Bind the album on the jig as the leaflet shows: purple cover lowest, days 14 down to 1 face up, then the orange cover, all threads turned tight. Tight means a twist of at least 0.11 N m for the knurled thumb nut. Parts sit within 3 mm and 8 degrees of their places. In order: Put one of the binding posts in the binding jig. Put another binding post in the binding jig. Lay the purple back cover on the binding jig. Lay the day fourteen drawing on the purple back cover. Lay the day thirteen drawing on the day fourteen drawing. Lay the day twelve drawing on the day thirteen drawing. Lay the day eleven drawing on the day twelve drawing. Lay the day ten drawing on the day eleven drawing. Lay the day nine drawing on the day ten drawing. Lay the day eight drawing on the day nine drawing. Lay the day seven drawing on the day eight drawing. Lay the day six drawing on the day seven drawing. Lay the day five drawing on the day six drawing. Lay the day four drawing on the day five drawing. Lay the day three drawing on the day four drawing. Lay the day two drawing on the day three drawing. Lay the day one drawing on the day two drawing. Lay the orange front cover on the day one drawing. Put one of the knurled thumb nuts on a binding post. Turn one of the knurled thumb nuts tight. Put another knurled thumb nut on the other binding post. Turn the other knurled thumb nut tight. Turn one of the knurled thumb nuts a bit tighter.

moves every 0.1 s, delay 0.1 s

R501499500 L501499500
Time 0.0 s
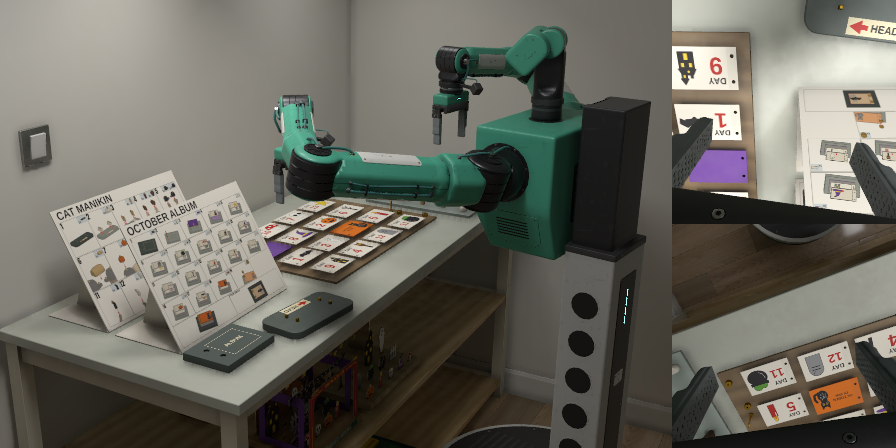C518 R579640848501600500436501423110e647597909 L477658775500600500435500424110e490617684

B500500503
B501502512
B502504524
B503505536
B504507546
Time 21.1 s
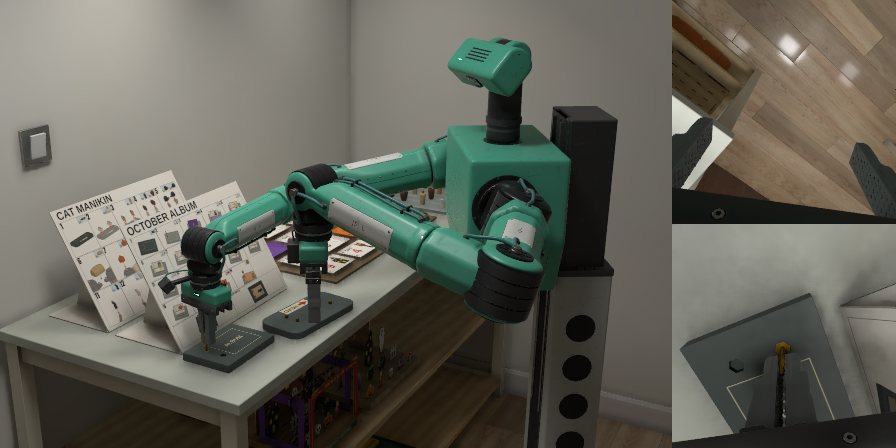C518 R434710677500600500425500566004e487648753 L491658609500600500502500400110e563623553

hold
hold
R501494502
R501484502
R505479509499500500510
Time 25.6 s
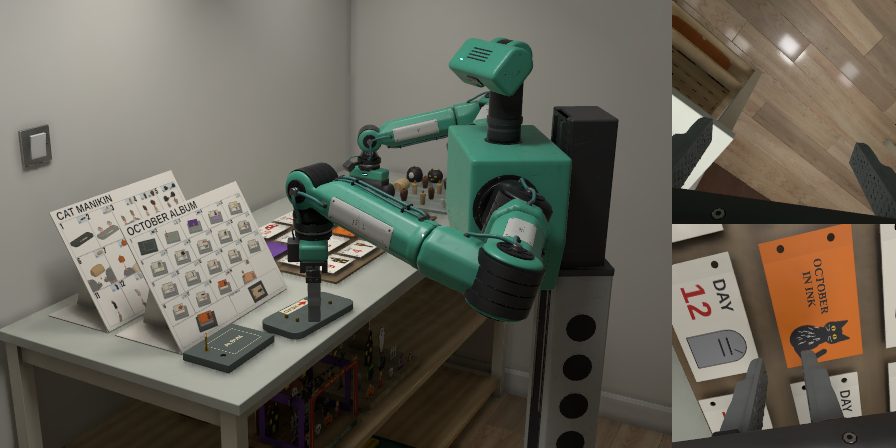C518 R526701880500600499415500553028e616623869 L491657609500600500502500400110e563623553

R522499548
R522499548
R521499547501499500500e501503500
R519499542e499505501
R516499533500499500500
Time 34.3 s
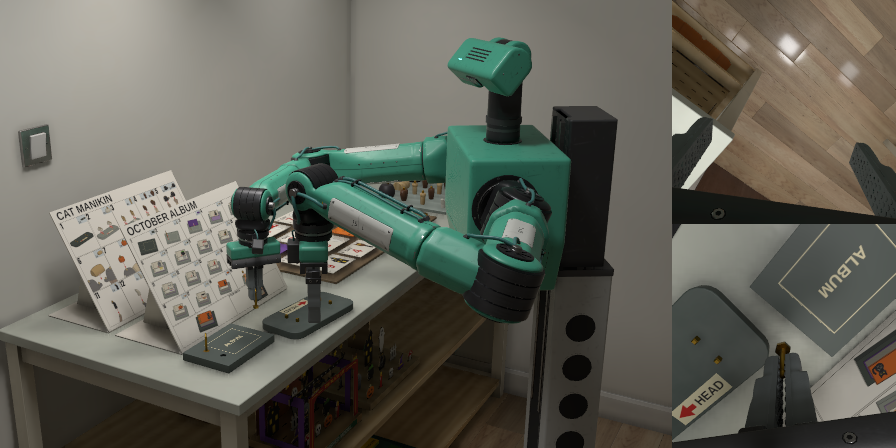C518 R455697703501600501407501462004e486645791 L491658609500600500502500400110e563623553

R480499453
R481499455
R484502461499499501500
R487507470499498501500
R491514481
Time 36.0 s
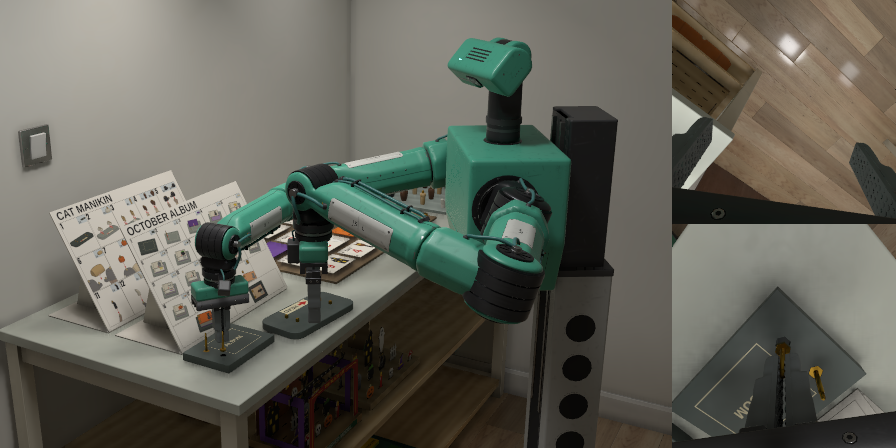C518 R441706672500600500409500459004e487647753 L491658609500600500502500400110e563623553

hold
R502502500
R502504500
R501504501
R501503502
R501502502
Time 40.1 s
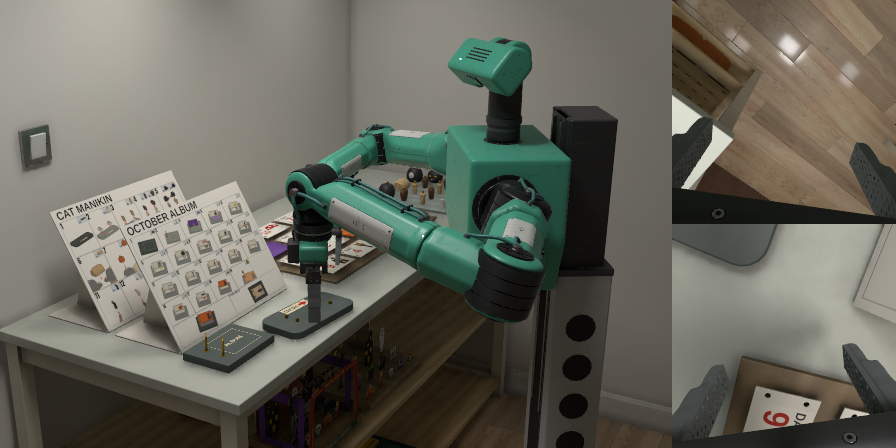C518 R492703781500600500400500509091e537644863 L491658609500600500502500400110e563623553

R522500549500510500500
R517501549500511499500
R510501551500511499500
R496500548500511500500
R479500542500510500500
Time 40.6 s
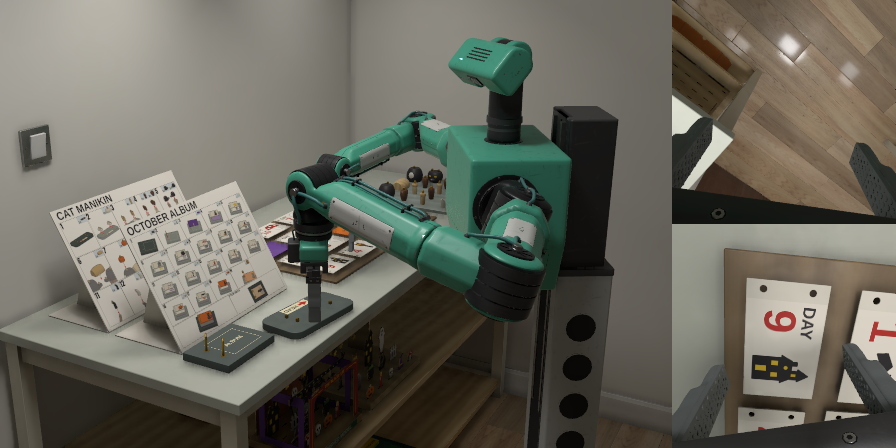C518 R498704808500600500404500529091e564637873 L491657609500600500502500400110e563623553

R464500531500508500500
R455500518501506500500e472503494
R449499509501506500500e462506490
R448498503500506501500e459507487
R449500499500506501500
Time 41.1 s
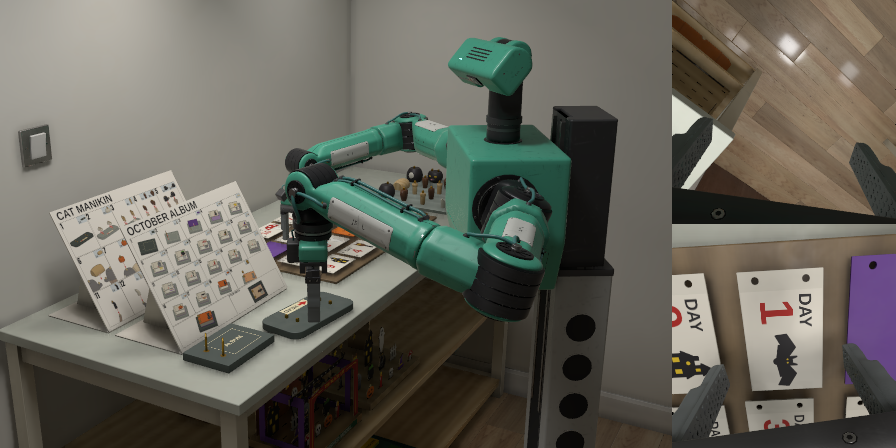C518 R473704818501600499409501542091e551639869 L491658609500600500502500400110e563623553

R449499498501506501500
R454499498501505500500
R464499498500504500500
R476498498500503501500
R487498499
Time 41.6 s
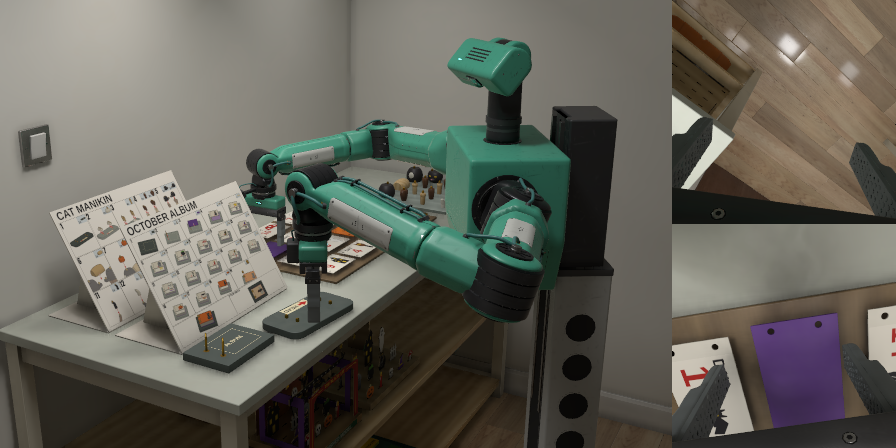C518 R451704818501600500413501549091e533643861 L491658609500600500502500400110e563623553

R494499500501501501500
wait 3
R501499500
hold
R501499499
hold
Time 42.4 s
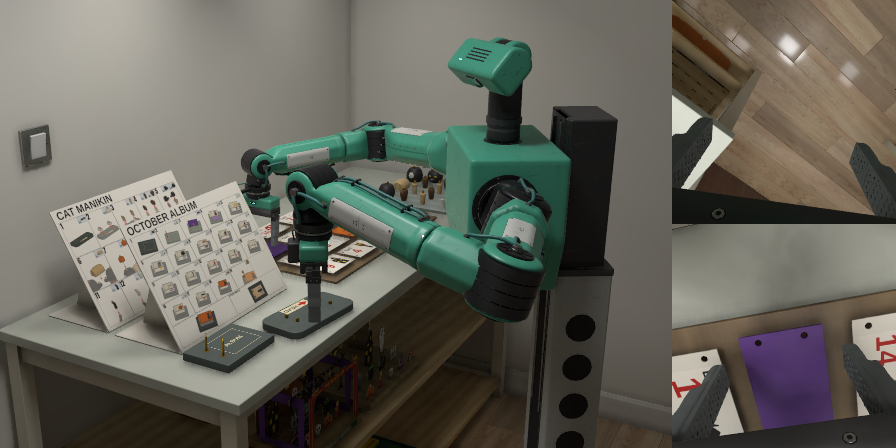C518 R449704818500600500414500550091e532643860 L491657609500600500502500400110e563623553

hold
hold
R502506502
R504513504
R504515505
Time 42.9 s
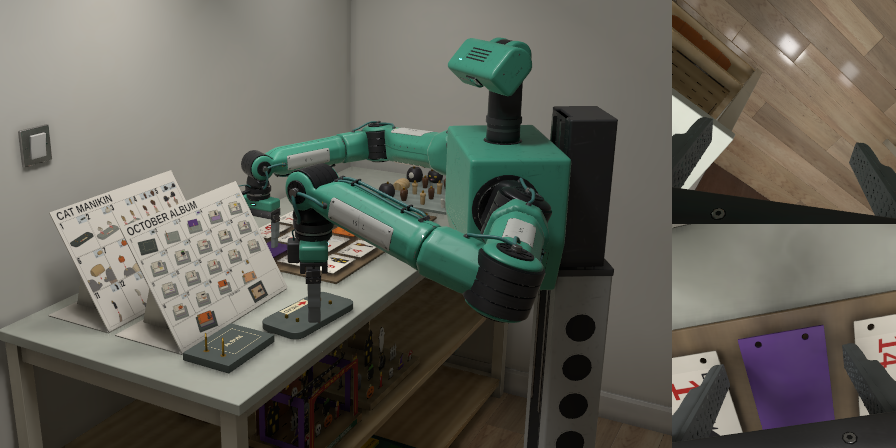C518 R449706818500600500414500550091e532643860 L491658609500600500502500400110e563623553

R503513504
R503512502
R502510501
R501508500
R501505500
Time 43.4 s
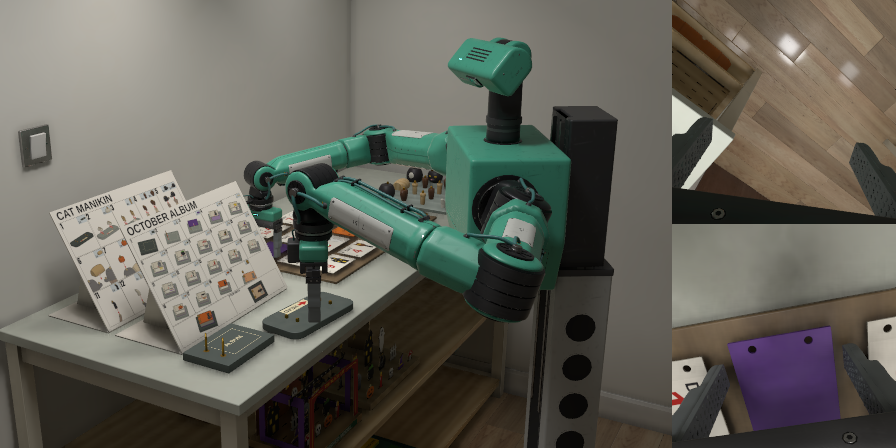C518 R450714820500600500414500550091e533645860 L491657609500600500502500400110e563623553

R501502500
hold
R501499500500500500485
hold
hold
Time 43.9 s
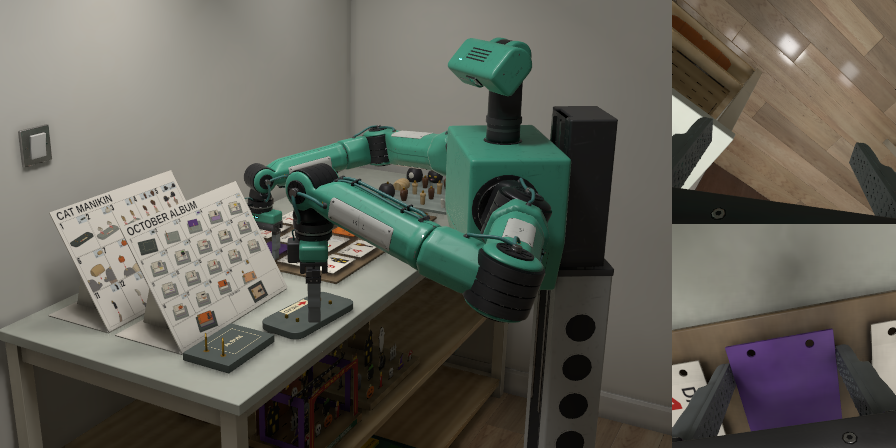C518 R451715820500600500414500550079e533646860 L491657609500600500502500400110e563623553

hold
R501497500
R501489500500500500496
R502480500
R508472498
R518468495
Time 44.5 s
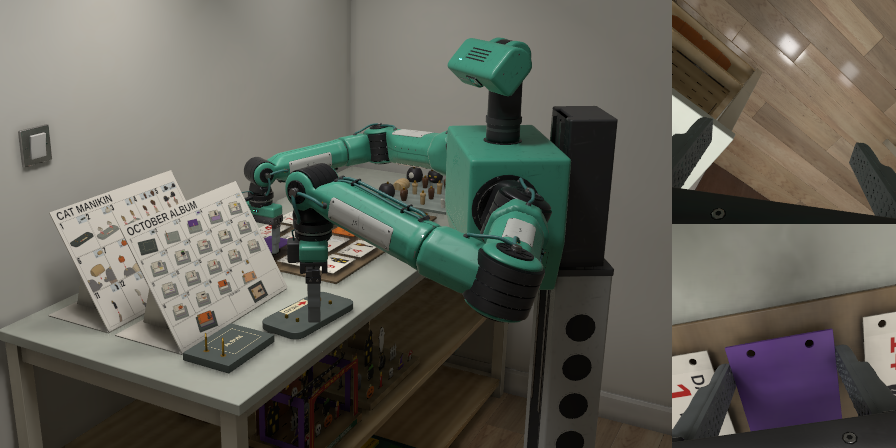C518 R452707819500600500414500550079e535644861 L491658609500600500502500400110e563623553

R532478492
R543491489
R549498488
R551500487
R551501484e529492512
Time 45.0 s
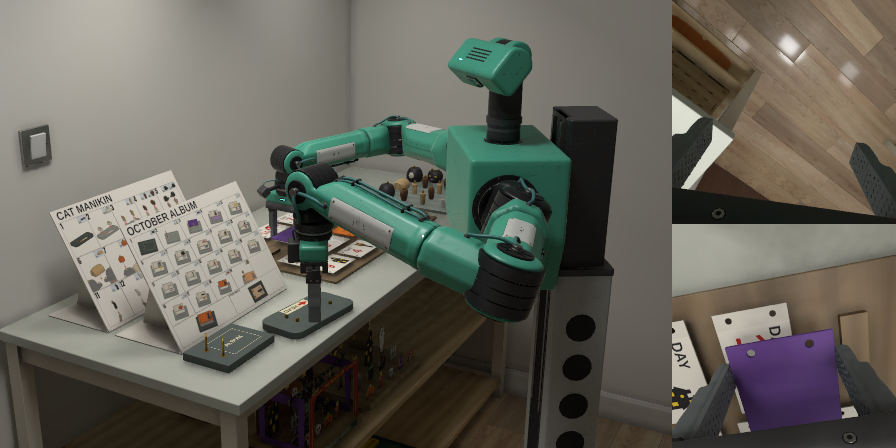C518 R474701813500600501414499550079e549640868 L491657609500600500502500400110e563623553

R550500481
R545500474
R538501466
R524500458
R510500451
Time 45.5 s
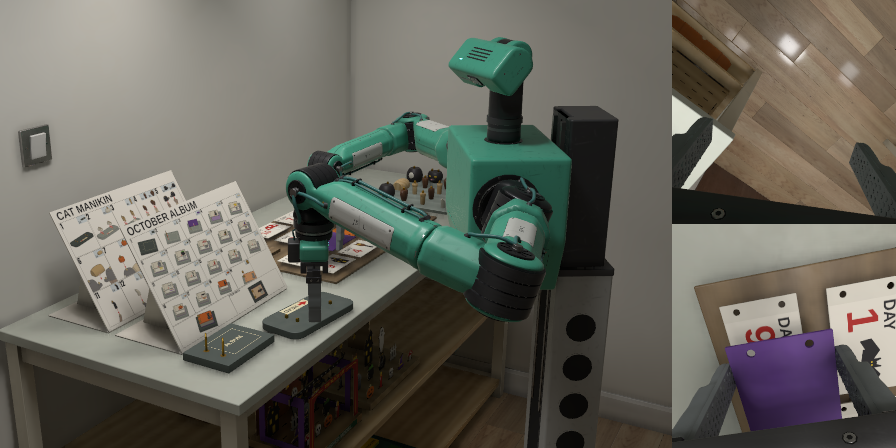C518 R496701797500600500414499550079e553640870 L491657609500600500502500400110e563623553

R495500449
R485500450499499500500e446511473
R480499452e447509469
R478499453e450508467
R478499454
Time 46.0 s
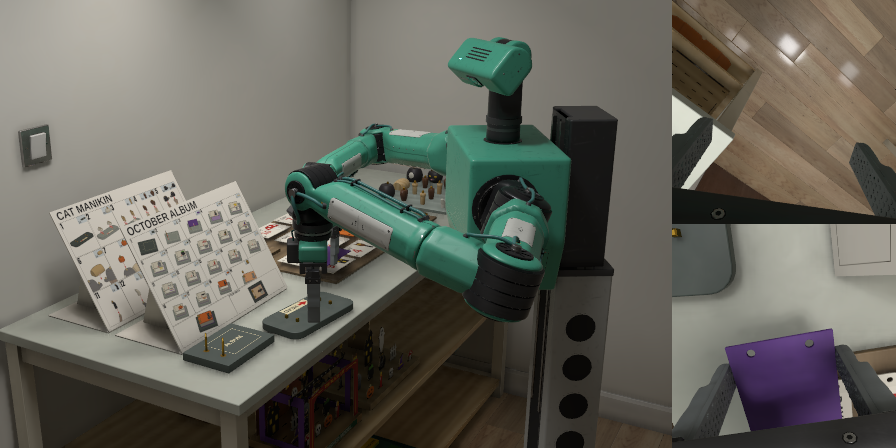C518 R488701770500600500413500550079e525645855 L491658609500600500502500400110e563623553

R477499454
R477499454
R477498454
R477498454
R477499454
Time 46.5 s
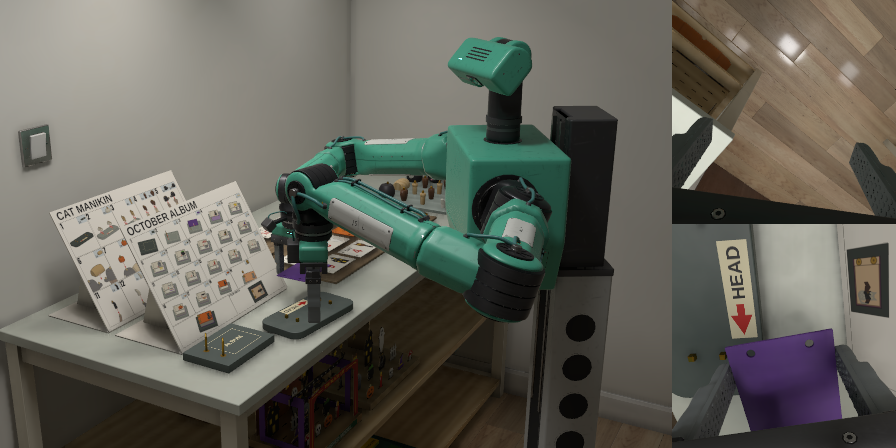C518 R474701744500600500413500550079e503649832 L491658609500600500502500400110e563623553

R477499455
R476499455
R476499455
R477499455
R477499455
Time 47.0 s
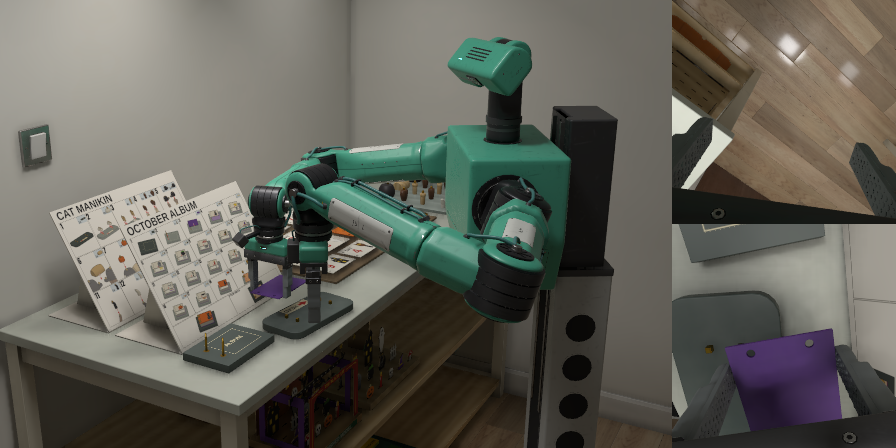C518 R462701720500600500413500550079e492650811 L491658609500600500502500400110e563623553

R477499455
R476499455
R476499455500499500500
R477499456
R478499459
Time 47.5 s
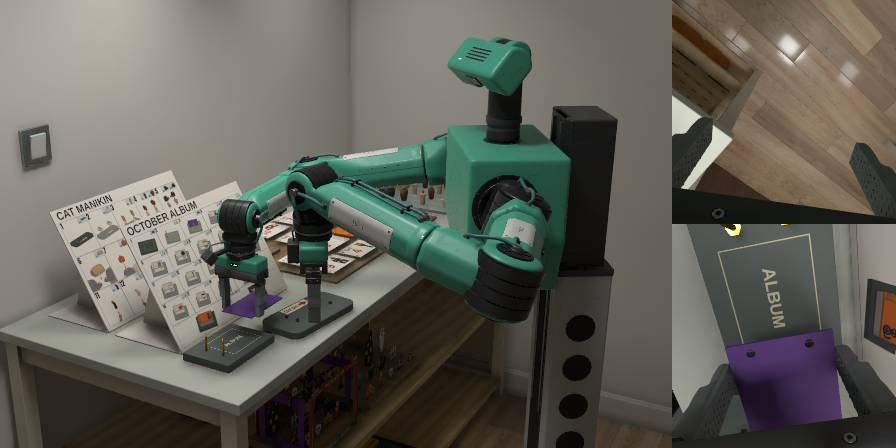C518 R449701694501600501413501549079e485648783 L491658609500600500502500400110e563623553

R482499466
R486499475
R491499485
R495498493
hold
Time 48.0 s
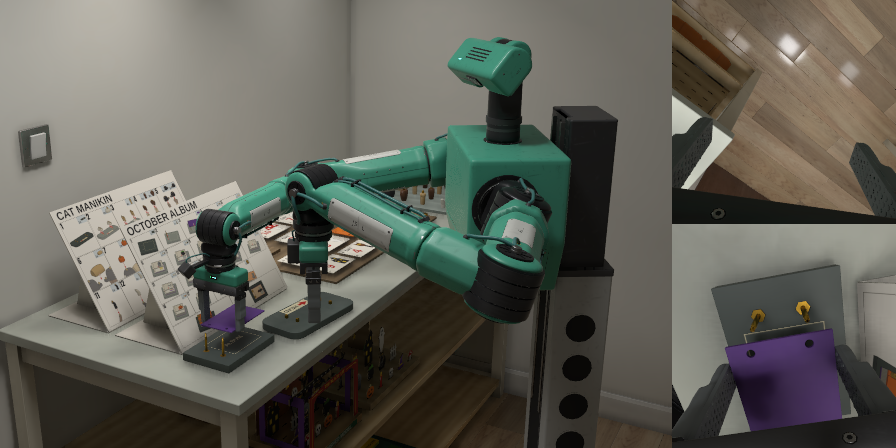C518 R441701679500600501413500549079e486646761 L491658609500600500502500400110e563623553

hold
R501499501
hold
R501500500
R499502497
R497504495500501500500
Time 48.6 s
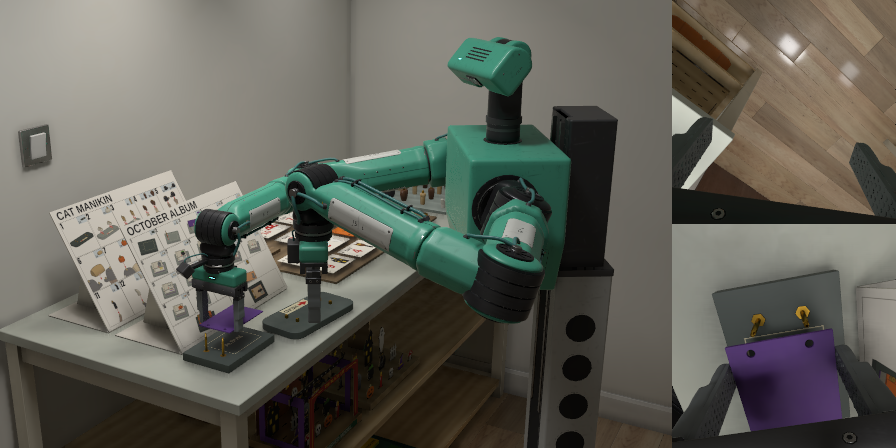C518 R440702678500600500413500549079e486646759 L491658609500600500502500400110e563623553

R498504496
R500504499
R501505501499500501500
R501507502
R501514501
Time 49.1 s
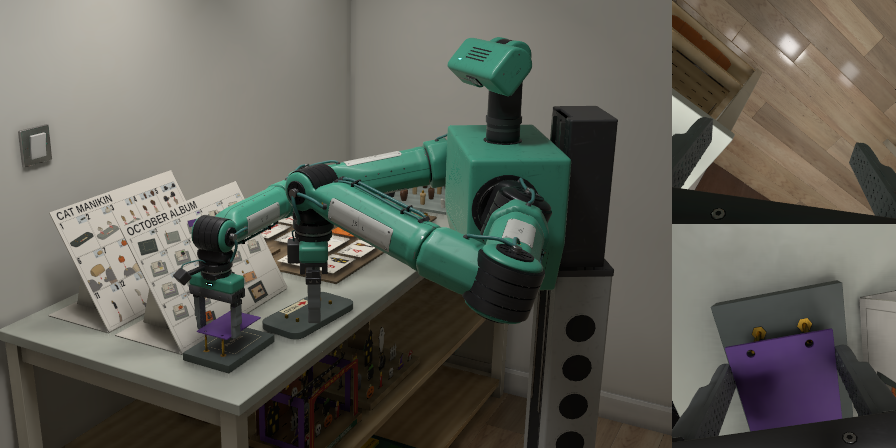C518 R439704677500600500413500550079e486647758 L491658609500600500502500400110e563623553

R501520501
R501519501
R501514501
R501507501
hold
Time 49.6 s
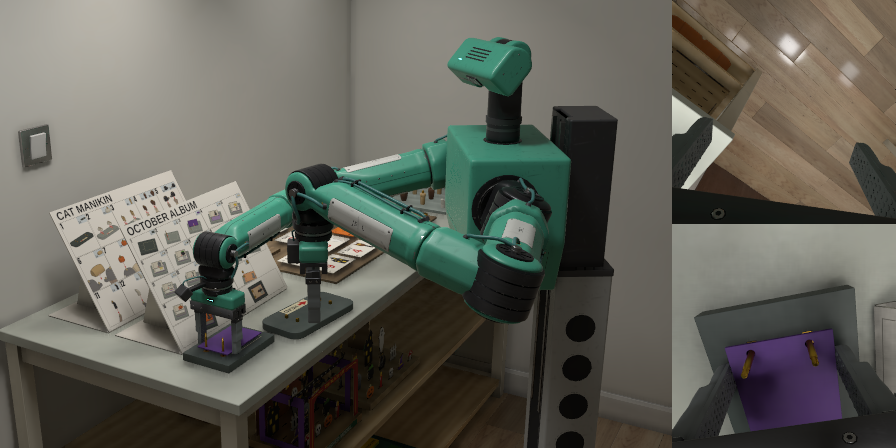C518 R439714677500600500413500550079e487652757 L491658609500600500502500400110e563623553

R501499501
hold
R501499501500500500510
R501499501500500500509
hold
hold
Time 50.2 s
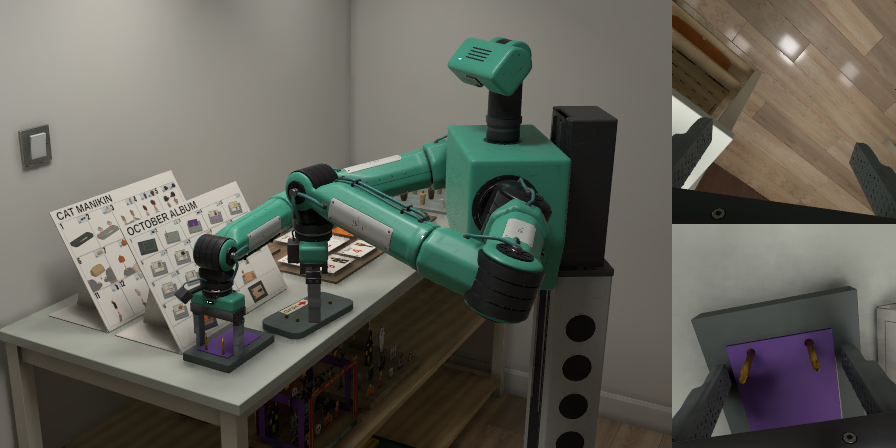C518 R439714677500600500413500550089e487652757 L491658609500600500502500400110e563623553

R501497501
R501488501
R502478502500500500497
R505471509
R510471518
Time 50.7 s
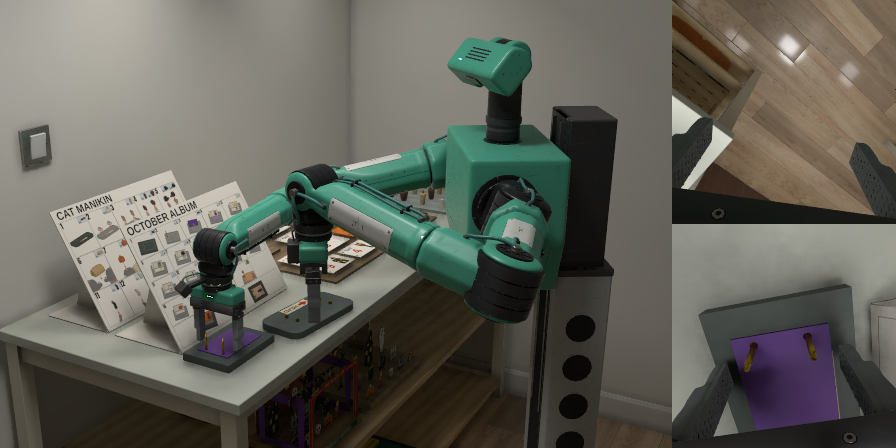C518 R440708677500600500413500550085e486648760 L491658609500600500502500400110e563623553

R517481532
R523494544
R525500550
R526501550
R527501549
